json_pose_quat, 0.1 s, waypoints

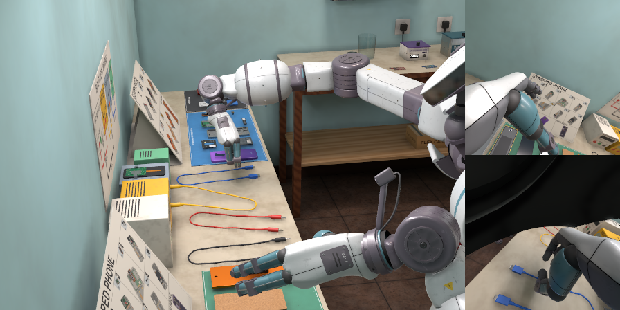R 737 -474 60, -16 -4 -99, -28 96 0, 11, tips 24 36 133, 26 81 135, 9 54 93. L 530 411 322, 52 -63 -57, -77 -64 0, 119, tips 21 14 152, 30 -130 154, 6 -130 154. Base. Camera 466 1207 891, 15 -89 -42, -99 -15 -3
{"right": {"position": [0.737, -0.474, 0.060], "rotation": [0.080, 0.140, -0.987, 0.009], "gripper": 0.011, "thumb": [0.024, 0.036, 0.133], "index": [0.026, 0.081, 0.135], "middle": [0.009, 0.054, 0.093]}, "left": {"position": [0.530, 0.411, 0.322], "rotation": [0.198, 0.802, -0.377, 0.418], "gripper": 0.119, "thumb": [0.021, 0.014, 0.152], "index": [0.030, -0.130, 0.154], "middle": [0.006, -0.130, 0.154]}, "base": [0.000, 0.000, 0.000]}

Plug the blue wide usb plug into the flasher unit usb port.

{"right": {"position": [0.733, -0.478, 0.054], "rotation": [0.084, 0.139, -0.987, 0.011]}, "left": {"position": [0.530, 0.410, 0.322]}, "base": [0.000, 0.000, 0.001]}
